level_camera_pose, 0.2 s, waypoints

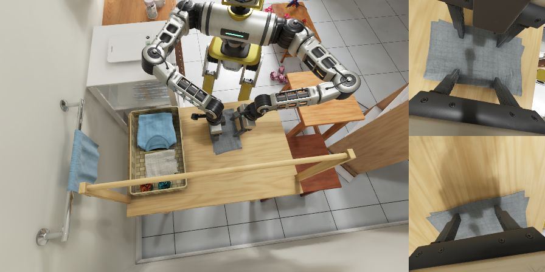R 54 870 394, 7 100 1, -13 0 99, 77. L 146 868 414, -42 90 -5, -12 0 99, 78. Base. Camera 885, 0 92 39, 100 0 0
R513717349507600501487500599077 L536717354458590495488500599078 B500500500

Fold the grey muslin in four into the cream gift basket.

R513718348507600501487500599066 L536718353458591495488500599066
